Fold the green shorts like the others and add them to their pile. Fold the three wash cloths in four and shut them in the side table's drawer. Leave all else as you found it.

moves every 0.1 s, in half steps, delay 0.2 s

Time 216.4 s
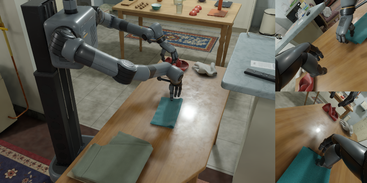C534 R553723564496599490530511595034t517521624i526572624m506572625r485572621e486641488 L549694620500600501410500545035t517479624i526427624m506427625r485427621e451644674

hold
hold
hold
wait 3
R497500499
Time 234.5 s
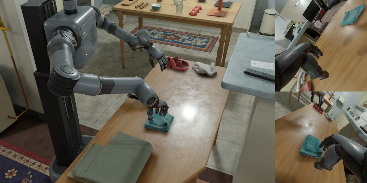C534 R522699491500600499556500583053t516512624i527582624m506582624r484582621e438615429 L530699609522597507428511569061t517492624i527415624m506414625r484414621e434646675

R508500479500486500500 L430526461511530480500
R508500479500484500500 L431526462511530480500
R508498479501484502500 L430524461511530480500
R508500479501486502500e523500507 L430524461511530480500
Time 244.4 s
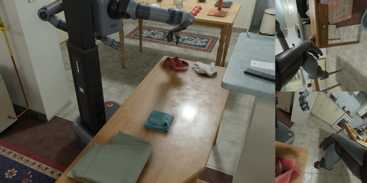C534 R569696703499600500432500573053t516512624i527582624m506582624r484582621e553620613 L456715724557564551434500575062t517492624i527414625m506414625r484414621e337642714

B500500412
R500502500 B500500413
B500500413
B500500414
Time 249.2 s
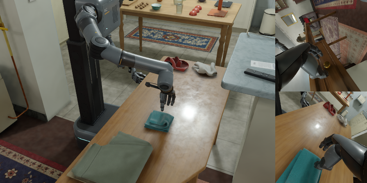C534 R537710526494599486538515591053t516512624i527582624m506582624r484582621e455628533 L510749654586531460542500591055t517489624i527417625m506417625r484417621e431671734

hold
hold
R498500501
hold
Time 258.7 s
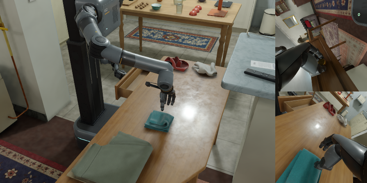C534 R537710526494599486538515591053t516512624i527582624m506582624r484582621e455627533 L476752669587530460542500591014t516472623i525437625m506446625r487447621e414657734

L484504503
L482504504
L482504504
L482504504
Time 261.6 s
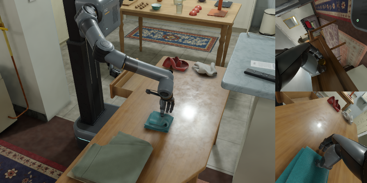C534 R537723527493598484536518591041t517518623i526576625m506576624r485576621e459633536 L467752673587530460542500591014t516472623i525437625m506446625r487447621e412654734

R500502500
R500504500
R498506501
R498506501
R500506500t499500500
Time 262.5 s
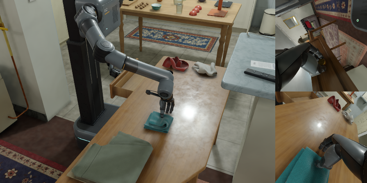C534 R537724527493598484536518591043t517516624i526576625m506576624r485576621e460634537 L467752673587530460542500591014t516472623i525437625m506446625r487447621e412654734

hold
R500504500497500499500t500501499
hold
R500506500498500501500t500503499i500499499r500496500
R499506498496500502500t500511499i500494499m500498500r501494500
R498506496t501519497i499489498m500495499
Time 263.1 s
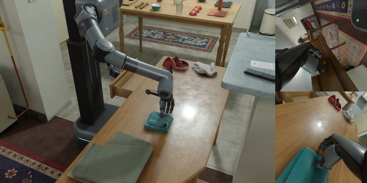C534 R537724527493598482537519591043t517517623i526576625m506576624r485576621e459634537 L467752673587530460542500591014t516472623i525437625m506446625r487447621e412654734

R497504497496500502500t502528493i499485497m500492498
R497504499496500502500i499488497m500492498r500497500
R499504498495500502500t502521493i499489497m500492498r500495500
R499504498495500502500t502517494i499489498m500492499r501494500
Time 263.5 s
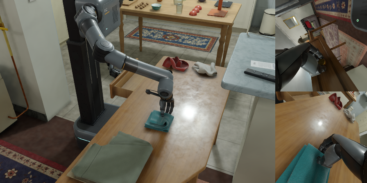C534 R536724525492598479536522591011t518538619i525562622m506569623r485570621e459633536 L467752673587530460542500591014t516472623i525437625m506446625r487447621e412654734

R499504498495500502500t501512496i499490498r500495500
R497504497495500502500t502513495i499489497m500493499r500495500
R496506495495500502500t501510496i499490497m500494499r500495500
R496506495493500503500t501509497r500495500
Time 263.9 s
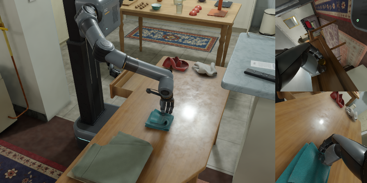C534 R536724525491597476536526590003t518543619i525561623m506564623r486564621e459633536 L467752673587530460542500591014t516472623i525437625m506446625r487447621e411654734

R497504497491500504500t501507498i499491498m500496499
R497504497489500505500t502515494i499487496m500493498
R496506495489500505500r500498500
R498506496491500504500t503519492i499485495m500492498r500498500
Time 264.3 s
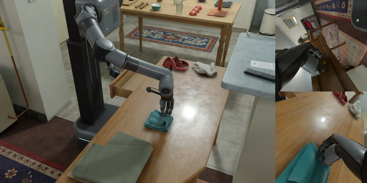C534 R536724524488594469535533588003t517542620i525560623m506562623r486559621e460632536 L467752673587530460542500591014t516472623i525437625m506446625r487447621e411654734

R499504498t503520491i499484494m500492497r500498500
Rt503521490m500491497r500498500
Ri499483494r500498500
R499506498t503522490m500491497r500498500
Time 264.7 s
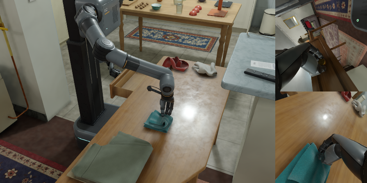C534 R535724523486593466535537586001t517543620i525559624m506561624r487557621e460632536 L467752673587530460542500591014t516472623i525437625m506446625r487447621e411654734

Rm500491496
Rt504523489i499482493m500490496r500498500
Rr500498500
R497508499
Rt504524488
R500506500i498481492
Rm500489495r500499500
R497508499
hold
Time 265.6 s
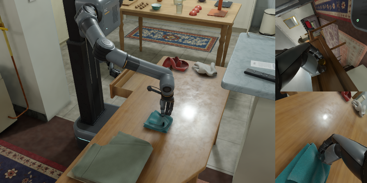C534 R536724523486593466535537586001t517542621i525559624m506560625r487554621e460632536 L467752673587530460542500591014t516472623i525437625m506446625r487447621e412654734

R500506500
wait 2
R499494498502500499500
R497488497505500498500
R496480495507500497500
R496474495509500496500m500490496
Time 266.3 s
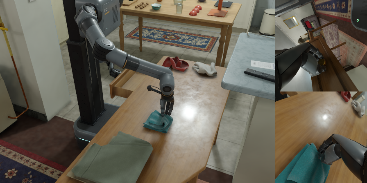C534 R536723523487593467535536587000t517542621i525559624m506560624r487554621e460632536 L467752673587530460542500591014t516472623i525437625m506446625r487447621e411654734

R498468496509500496500
R499470498507500497500
R500472500507498497500r500499500
R500478500
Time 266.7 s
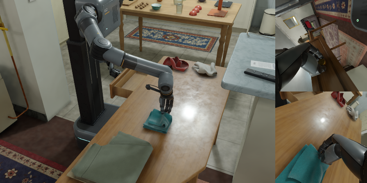C534 R535717522490596473536529589000t517543621i525559624m506560625r487554621e456629534 L467752673587530460542500591014t516472623i525437625m506446625r487447621e411654734

R499488498504500498500
hold
Rm500490495
hold
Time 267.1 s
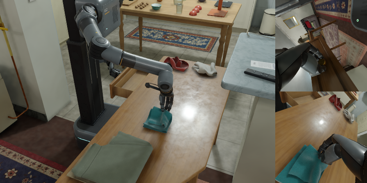C534 R535714522491597476536526590000t517543621i525559625m506560625r487553621e455628533 L467752673587530460542500591014t516472623i525437625m506446625r487447621e411654734

R501498502
R501486502
R499472503
R500456504
R500446509501502502500
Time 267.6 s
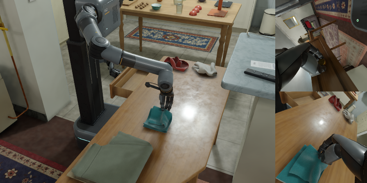C534 R535711522491597476536526590000t517543621i525559625m506560625r487553621e455627533 L467752673587530460542500591014t516472623i525437625m506446625r487447621e411654734

R499444513e492468491
R498448516
R500458520
R500470524
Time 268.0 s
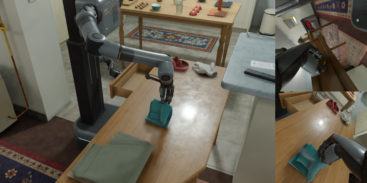C534 R535699525490597476536526590000t517543621i525559625m506560625r487553621e452620531 L467752673587530460542500591014t516472623i525437625m506446625r487447621e411654734

R498476531
R499480542
R498482551
R500484559501502502500
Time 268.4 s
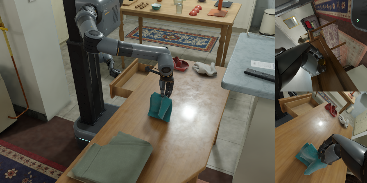C534 R534694530490597476536526590000t517543621i525559625m506559624r487553621e450618530 L467752673587530460542500591014t516472623i525437625m506446625r487447621e411654734

R500486565
R500488570
R499490572500500500500
R498492571e497490499
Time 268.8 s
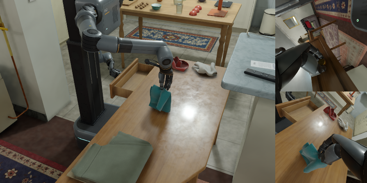C534 R534691543489597476537526589000t517543621i525559625m506559624r487553621e448616529 L467752673587530460542500591014t516472623i525437625m506446625r487447621e411654734

R497496569
R498498566500502500500
R496500565
R496498561
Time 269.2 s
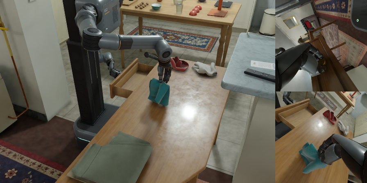C534 R534689558489597476537526589000t517543621i525559625m506559624r487553621e449615529 L467752673587530460542500591014t516472623i525437625m506446625r487447621e411654734

R494500561
R494500561500502500500
R493500560 Lt506467486i498518493m500509495
R493500560
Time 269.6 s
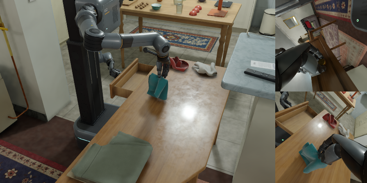C534 R533689571489596476538526589000t517543621i525559625m506559624r487553621e451616530 L467752673587530460542500591014t516472623i525437625m506446625r487447621e411654734

R493502560500502500500e512498503
R492500560e513502505
R491500559e511506504
R491500559e513506505
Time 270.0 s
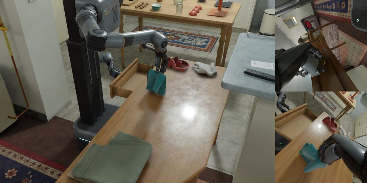C534 R531689584489596476539526588000t517543621i525559625m506559624r487553621e454617531 L467752673587530460542500591014t516472623i525437625m506446625r487447621e411654734

R489502555500502500500
R492500552
R493500540
R494500531
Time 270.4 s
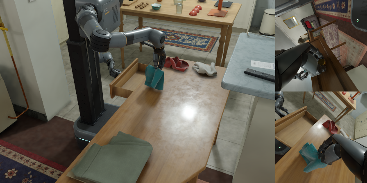C534 R529689597488596476540526588000t517543621i525559625m506559624r487553621e459619533 L467752673587530460542500591014t516472623i525437625m506446625r487447621e412654734

R496500517
hold
hold
hold
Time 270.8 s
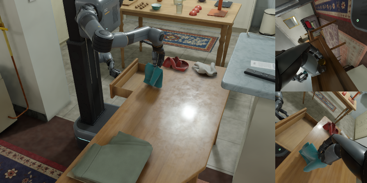C534 R528689601489596476540526588000t517543621i525559625m506559624r487553621e460620534 L467752673587530460542500591014t516472623i525437625m506446625r487447621e412654734

hold
hold
hold
hold
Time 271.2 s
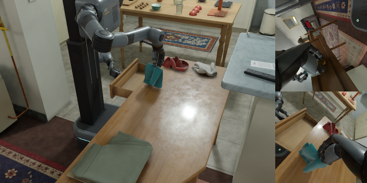C534 R528689601489597476540526588000t517543621i525559625m506559624r487553621e460620534 L467752673587530460542500591014t516472623i525437625m506446625r487447621e412654734

hold
hold
hold
hold
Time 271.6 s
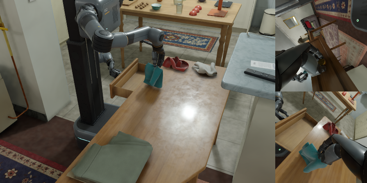C534 R528689601489597476540526588000t517543621i525559625m506559624r487553621e460620534 L467752673587530460542500591014t516472623i525437625m506446625r487447621e412654734

hold
hold
hold
hold
hold
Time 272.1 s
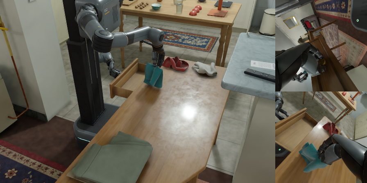C534 R528689601489597476540526588000t517543621i525559625m506559624r487553621e460620534 L467752673587530460542500591014t516472623i525437625m506446625r487447621e412654734

R493502510
R486502517
R478500525
R475500528
R471502533
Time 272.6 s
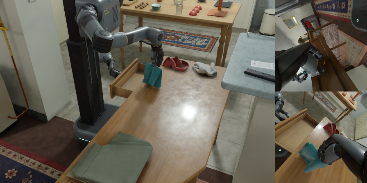C534 R526689603489597476540526588000t517543621i525559625m506559624r487553621e460620534 L467752673587530460542500591014t516472623i525437625m506446625r487447621e412654734

R468502536
R466504537
R465504535
R463504536
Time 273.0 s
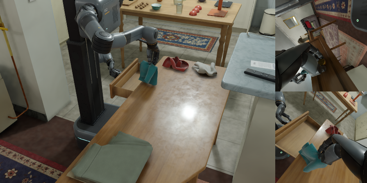C534 R519689611489597476540526588000t517543621i525559625m506559624r487553621e460622534 L467752673587530460542500591014t516472623i525437625m506446625r487447621e412654734

R465504535
R464506533e497504499
R465506530
R465506530
